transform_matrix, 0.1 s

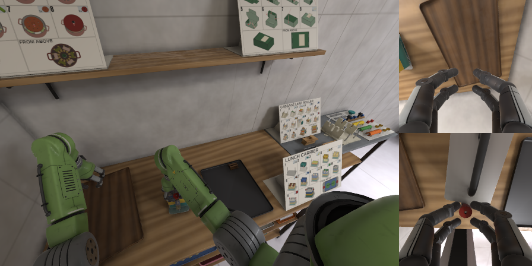R 468 -35 1029, 0 0 -100, 6 -100 0, 17, tips 18 -16 147, 18 17 147, -18 17 147, -18 -17 147. L 592 290 1110, 17 3 -99, 16 99 6, 27, tips 18 21 147, 18 -21 147, -18 -22 147, -18 22 147. Base. Camera 114 -27 1679, 72 -25 -65, -32 -95 0
right matrix: 0.998 0.062 -0.003 0.468 0.062 -0.998 -0.001 -0.035 -0.003 0.001 -1.000 1.029; gripper: 0.017; thumb: 0.018 -0.016 0.147; index: 0.018 0.017 0.147; middle: -0.018 0.017 0.147; ring: -0.018 -0.017 0.147
left matrix: -0.973 0.159 0.169 0.592 0.166 0.986 0.030 0.290 -0.162 0.057 -0.985 1.110; gripper: 0.027; thumb: 0.018 0.021 0.147; index: 0.018 -0.021 0.147; middle: -0.018 -0.022 0.147; ring: -0.018 0.022 0.147
base: 0.000 0.000 0.000

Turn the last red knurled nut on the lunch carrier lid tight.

right matrix: 0.995 0.097 -0.001 0.468 0.097 -0.995 0.006 -0.035 0.000 -0.006 -1.000 1.019
left matrix: -0.973 0.159 0.169 0.592 0.166 0.986 0.029 0.290 -0.162 0.057 -0.985 1.110; thumb: 0.018 0.022 0.147; ring: -0.018 0.021 0.147
